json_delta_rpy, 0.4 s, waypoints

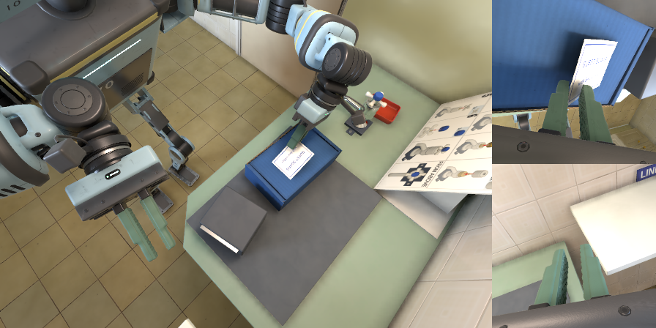R 574 -203 316, 91 -28 -32, -30 -95 -1, 15. L 588 163 124, -6 -47 -88, -5 -88 48, 13. Base. Camera 686 -175 672, -25 35 -90, 78 63 3

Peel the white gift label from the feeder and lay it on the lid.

{"right": {"position": {"x": -0.1, "y": 0.7, "z": -0.2}}, "left": {"position": {"x": -0.3, "y": 0.3, "z": 3.2}, "rotation": {"roll": -23.4, "pitch": 0.3, "yaw": -1.6}}, "base": {"forward": 0.1, "left": 0.0, "turn_left": 0.0}}
